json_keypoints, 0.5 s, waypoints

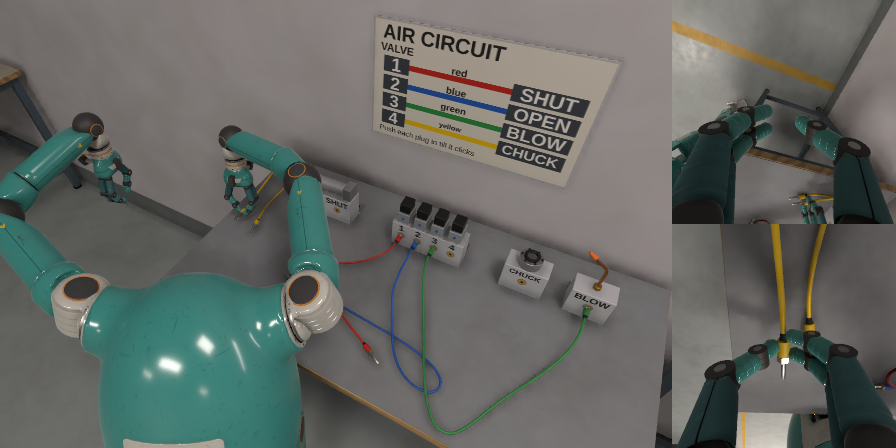R 557 21 55, -20 2 -98, -27 -96 4, 7, tips 0 -13 144, 12 10 146, -12 12 146. L 540 360 144, 1 0 -100, 97 -23 0, 25, tips 0 21 146, 12 -20 147, -12 -20 147. Base. Camera -426 -318 1015, 69 4 -72, 1 -100 -4
{"right": {"points": [581.5, 19.3, 172.0, 560.6, 34.4, 54.1, 553.3, 8.4, 55.1], "thumb": [0.0, -13.3, 144.4], "index": [11.5, 9.8, 145.9], "middle": [-11.5, 11.6, 146.4]}, "left": {"points": [539.8, 359.4, 263.6, 562.2, 354.8, 143.7, 518.7, 364.9, 143.5], "thumb": [0.0, 21.4, 145.7], "index": [11.5, -20.4, 146.8], "middle": [-11.5, -20.4, 146.8]}, "base": [0.0, 0.0, 0.000]}

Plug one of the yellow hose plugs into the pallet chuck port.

{"right": {"points": [573.9, 7.4, 180.0, 551.0, 17.1, 62.2, 547.3, -2.5, 63.0], "thumb": [0.0, 5.0, 135.0], "index": [11.5, -3.5, 139.6], "middle": [-11.5, -3.5, 139.8]}, "left": {"points": [539.2, 359.3, 262.6, 561.8, 354.7, 142.7, 518.0, 364.9, 142.5], "thumb": [0.0, 21.9, 145.9], "index": [11.5, -20.1, 147.0], "middle": [-11.5, -20.1, 147.0]}, "base": [-0.3, -0.3, 0.000]}
